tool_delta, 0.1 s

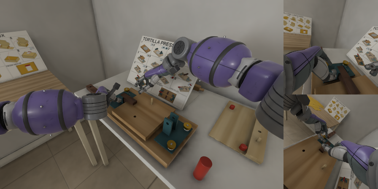R 47 324 459, 0 100 0, -85 1 53, 31, tips 69 77 96, 20 130 110, 2 115 125, -19 83 121. L -120 364 474, 43 70 57, 72 12 -69, 17, tips 15 -24 124, 15 -69 126, 6 -44 74, -10 -40 66. Base. Camera 443, 0 59 81, 100 0 0

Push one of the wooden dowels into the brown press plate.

R500500500500500500496t490527477i507513488m503533481r498556482 L500500500500500500499t500500500i500500500m500500500r500500500
